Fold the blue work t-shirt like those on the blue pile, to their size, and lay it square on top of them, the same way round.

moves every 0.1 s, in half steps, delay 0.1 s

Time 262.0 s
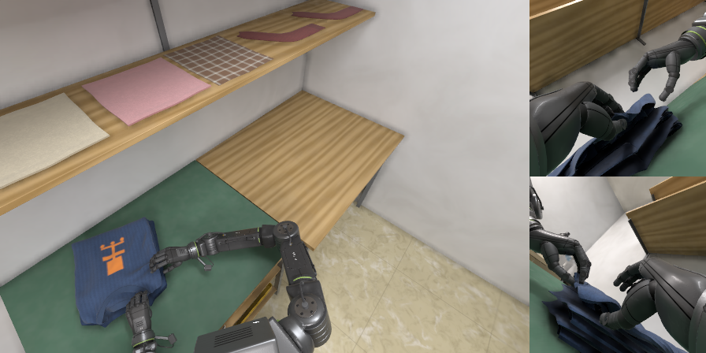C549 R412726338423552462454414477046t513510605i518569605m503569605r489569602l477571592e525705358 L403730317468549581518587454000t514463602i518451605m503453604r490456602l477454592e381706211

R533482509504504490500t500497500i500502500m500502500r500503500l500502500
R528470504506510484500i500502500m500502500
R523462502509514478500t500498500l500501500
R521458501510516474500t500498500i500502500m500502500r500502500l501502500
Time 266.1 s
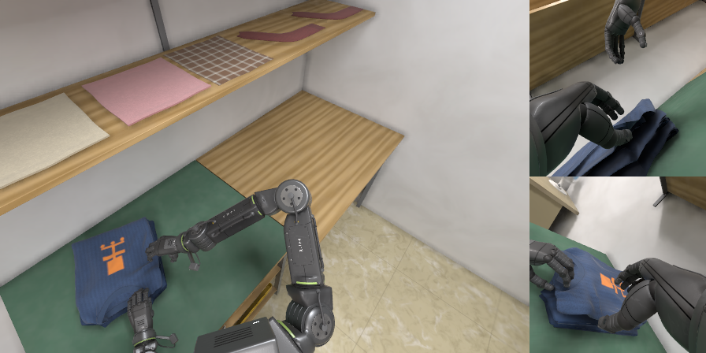C549 R420702338463593499407463498055t512506605i518573605m503573605r489574602l477575592e524640355 L405728316470554578520584449026t512480604i518441605m503441605r490441602l477439592e380704211

L512496478496500499500t500502500
L512496478496500499500t500503500i500498500m500497500r500497500l500497500
L510494480494500497500i500498500
L505484483490502496500t500503500i500497500m500497500r500497500l500497500
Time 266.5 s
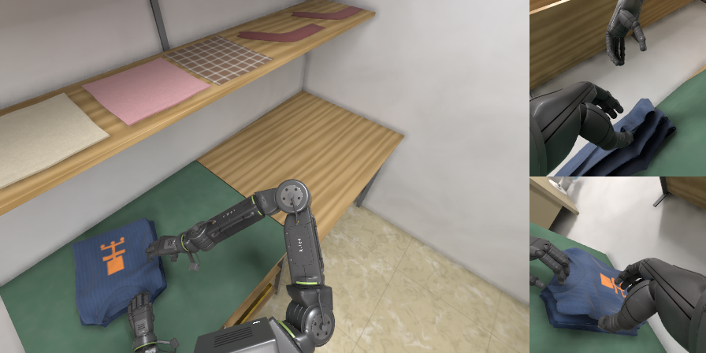C549 R420702338463593499407463498055t512506605i518573605m503573605r489574602l477575592e524640355 L407728313470557577521582447032t512483604i518438605m503438605r489438602l477436592e380703209

L495474487486504495500
L488464492483506495500t500504500i500497500m500497500r500497500l500497500
L487460493481506494500t500502500
L486458495481506494500t500504500i500497500m500497500r500497500l500497500
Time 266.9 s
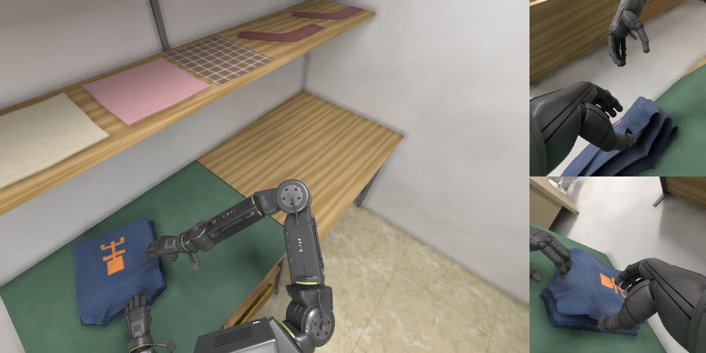C549 R420702338463593499407463498055t512506605i518573605m503573605r489574602l477575592e524640355 L406725311473563573522578441038t512486604i518435605m503435605r489435602l477433592e379699206

L484458494480506492500t500502500
L474458490479508494500t501503500i500497500m500497500r500497500l500497500
L463456487479508494500
L454456485480508495500t500503500i500498500m500498500r500497500l500498500
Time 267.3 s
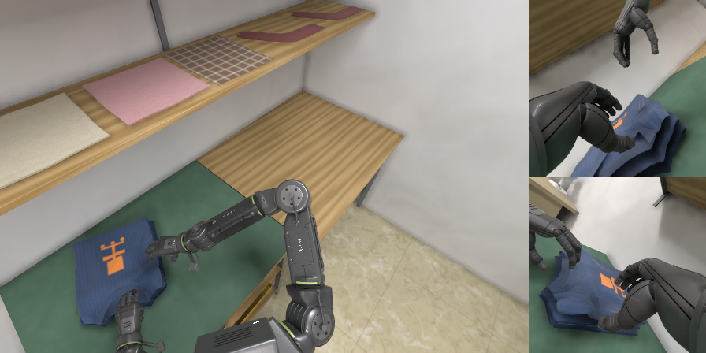C549 R420702338463593499407463498055t512506605i518573605m503573605r489574602l477575592e524640355 L403719310478572566522570432044t512489604i518432605m503432605r489432602l476430592e378692202

L448454485480508495500i500498500m500498500l500498500
L447454484480508495500t500502500i500498500r500498500
L447454484480508495500t500502500i500498500m500498500r500498500l501498500
L447454484480506495500t500502500i500498500m500498500r500498500
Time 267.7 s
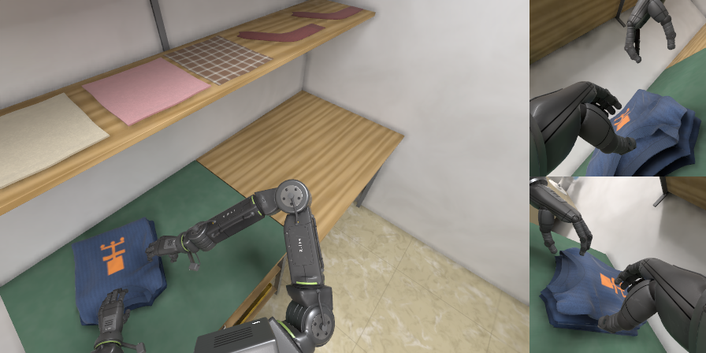C549 R420702338463593499407463498055t512506605i518573605m503573605r489574602l477575592e524640355 L395712307483579558521561423049t513491604i518430605m503430605r489429602l476427592e379683195

L448454485479506494500t500502500i500498500m500498500r500498500l500499500
L448454485479506494500t500502500i500498500m500498500r500498500l500499500
L448454485479508494500
L456458486480508495500
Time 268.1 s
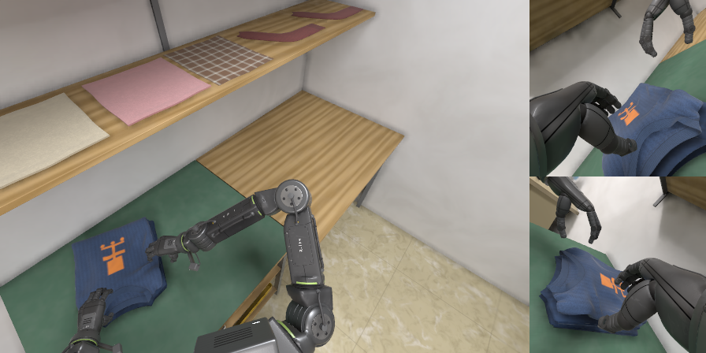C549 R420702338463593499407463498055t512506605i518573605m503573605r489574602l477575592e524640355 L387706305488586549520551416053t512494604i518428605m503428605r489427602l477426592e380677190

L460464488481510497500
L464470489481510497500
L464472489480510498500
L466474490480510498500e498478509
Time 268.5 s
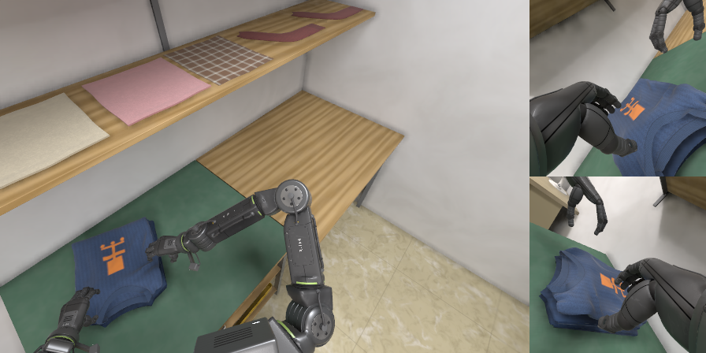C549 R420702338463593499407463498055t512506605i518573605m503573605r489574602l477575592e524640355 L380701302492591540517541410054t512494604i518427605m503427605r489426602l477425592e381673189

L467474489480510498500
L467474489480510498500
L467474489479510497500
L467474489479510497500
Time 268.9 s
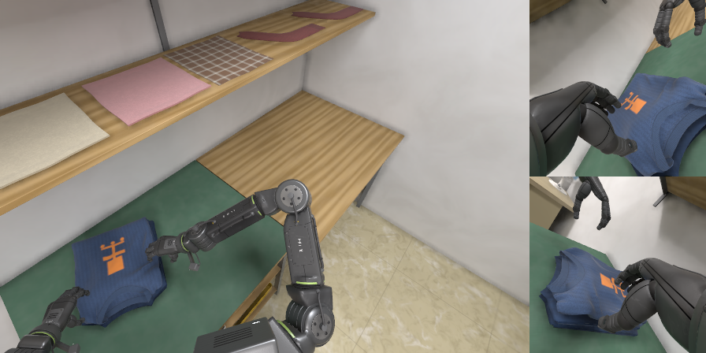C549 R420702338463593499407463498055t512506605i518573605m503573605r489574602l477575592e524640355 L374697300495595530512531406054t512494604i518427605m503427605r489426602l477425592e380670190

L468474490480510498500
L477480492486508498500
hold
hold
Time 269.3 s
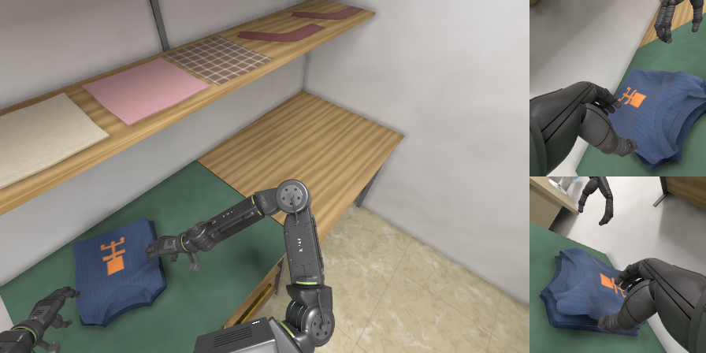C549 R420702338463593499407463498055t512506605i518573605m503573605r489574602l477575592e524640355 L369694298499598521508521403054t512494604i518427605m503427605r489426602l477425592e379668193

hold
hold
hold
R507490495499506499500t500498500i500502500m500502500r500502500l500502499 L494494495t500503500i500498500m501498500r500498500l500498499
R511484494498514496500t500497500i500503500m500503500r500503500 L484490491499496501500i500497500m501497500
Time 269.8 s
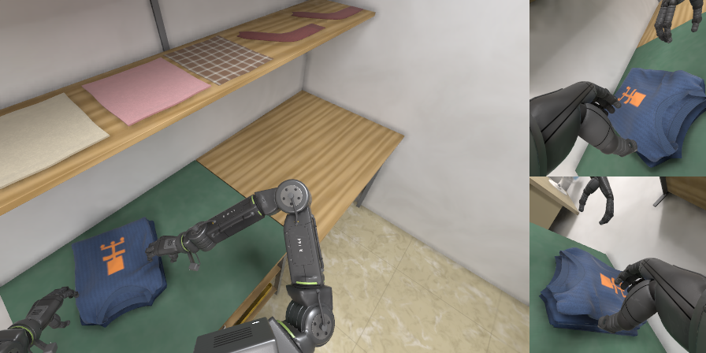C549 R420702338463593499407463498055t512506605i518573605m503573605r489574602l477575592e524640355 L369693298499598520507520402054t512494604i518427605m503427605r489426602l477425592e379668194

R517476491498520493500t500496500i500504500m500504500r500504500l500503499 L475486485t500504500i500496500m500496500r500496500l500496499
R519474491498522490500r500502500 L471486481499494501500
R521474492498524490500t500496500i500504500m500504500r500503500l500503499 L468486482t500504500i500496500m500496500r500496500l499494498
R521474492498524490500 L468486482497494500500
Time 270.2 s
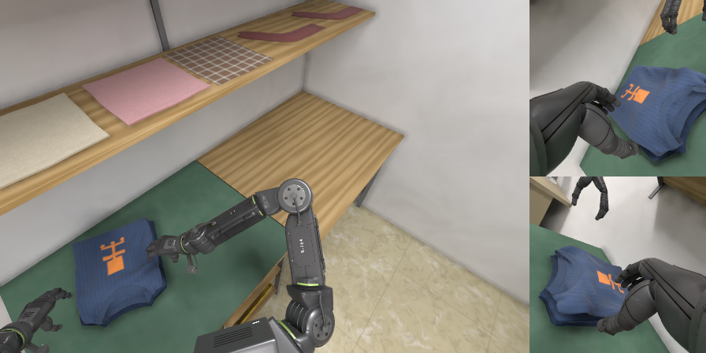C549 R422699337466594502406466508062t512502605i518577605m503577605r489577602l477579590e525636353 L365692296498598520509520402062t512498605i518423606m503423605r489423602l477423591e380668193

R521476492498524490500t500496500i499504500m500504500r500504500l500503499 L468486482t500504500i500496500m500496500r500496500l500495498
R519474491498524490500e503474481 L468486482496494502500
R519474491498524490500t500496500i500504500m500504500r500504500l500503498 L468486482t500504500i500496500m500496500r500496500l500497498
R519474491497524492500 L468486482496494502500
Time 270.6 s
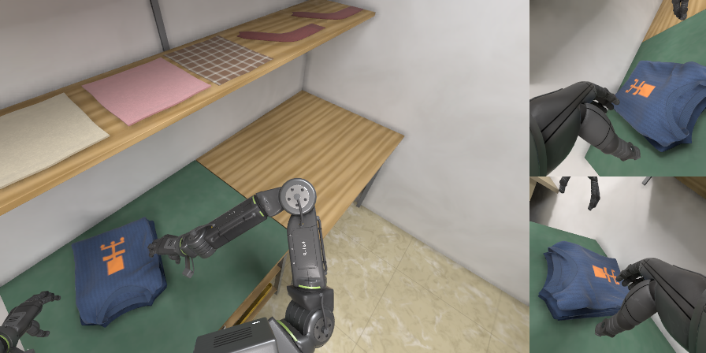C549 R425695336472596505407471521071t512498605i517581605m503581605r489581602l477581589e525630349 L359690293498598518512518402071t512502605i518419606m503419605r489418602l477418589e380668192

R522474491498522490500t500496500i500504500m500504500r500504500l500504498 L468486482t500504500i500496500m500496500r500496500l500497498
R522476491498522490500i500502500l499504498 L468486482496494499500
R521474492498524490500t500497499i500503499m500504500r500504500l499505497 L468486482t500503499i500497499m500496500r500496500l499495497
R519474491497524492500t500498499 L470486483496494499500t500502499m500497500
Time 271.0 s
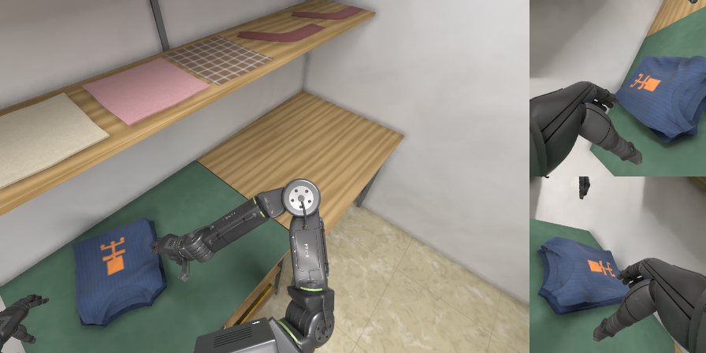C549 R428691335477597507408476533080t512493604i518586605m503585605r489585603l477584588e526626345 L354688290497599516515516402080t512507604i518414605m503415605r489414602l477418589e380668192

R519474491497524492500t500496499i500504499m500504500r500504500l499504498e498478479 L470486483t500504499i500497499m500496500r500496500l499494497
R519476491498522490500e498488490 L471486484497496500500
R515482495498516493500e498496496 L480490487
Rl500502499e499500501 L488494492499498501500
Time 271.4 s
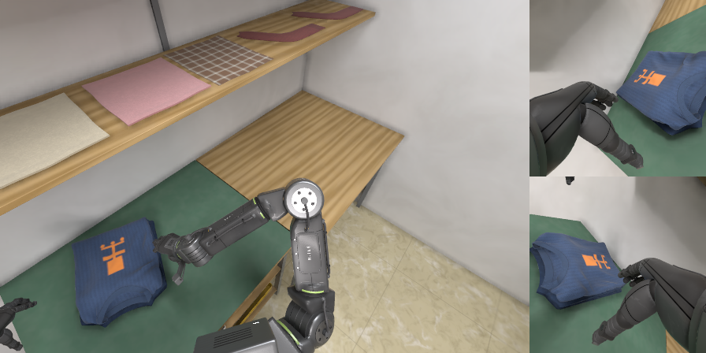C549 R431688333483598508412481544081t512489603i518590604m503589605r489590603l476587586e526622342 L349686287498599515517515403080t512511603i518412605m503411605r489410602l476413586e380667193

hold
R504498498
hold
hold
hold
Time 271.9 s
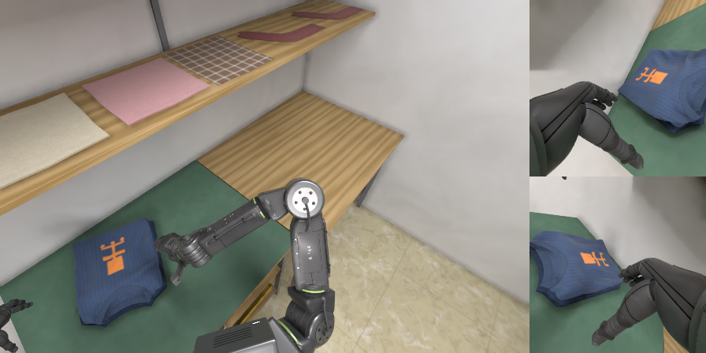C549 R431687333484598508413482547081t512489603i518590604m503589605r489590602l476588586e526622342 L348686287497599514517514403080t512511603i518411604m503411605r489410602l476412586e380667193

hold
hold
R504500501
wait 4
R503498500
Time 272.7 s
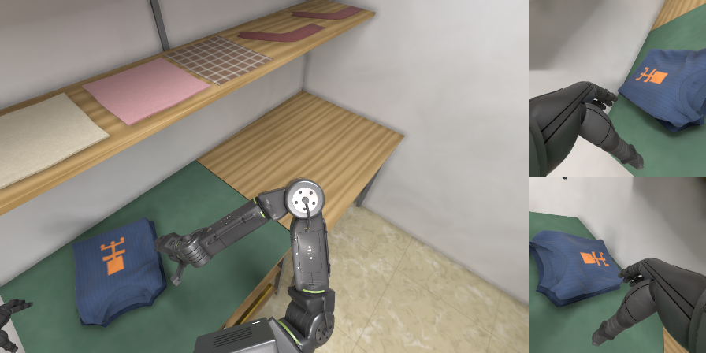C549 R431687333484598508413482547081t512489603i518590604m503589605r489590602l476588586e527622342 L348686287497599514517514403080t512511603i518411604m503411605r489410602l476412586e380667193

hold
hold
hold
hold
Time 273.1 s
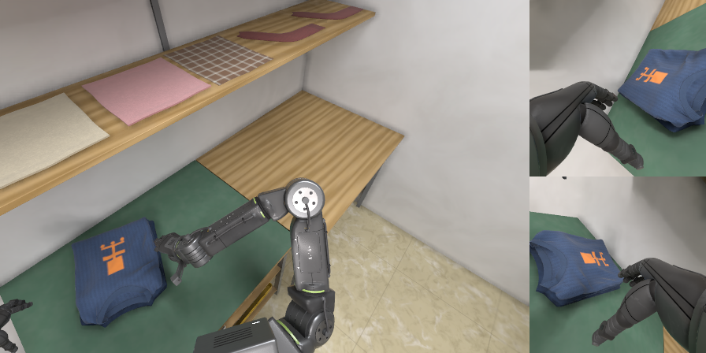C549 R431687333484598508413482547081t512489603i518590604m503589605r489590602l476588586e527622342 L348686287497599514517514403080t512511603i518411604m503411605r489410602l476412586e380667193

hold
hold
hold
hold
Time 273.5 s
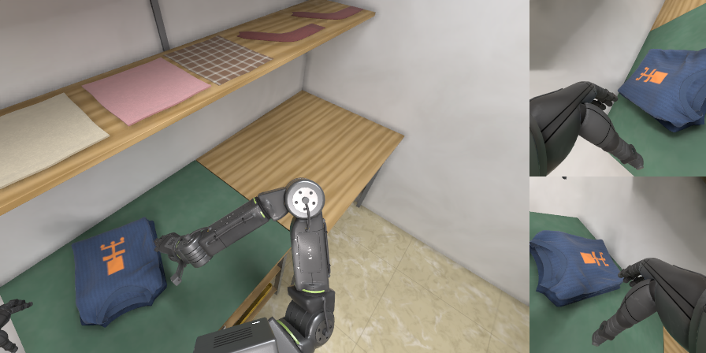C549 R431687333484598508413482547081t512489603i518590604m503589605r489590602l476588586e527622342 L348686287497599514517514403080t512511603i518411604m503411605r489410602l476412586e380667193

done
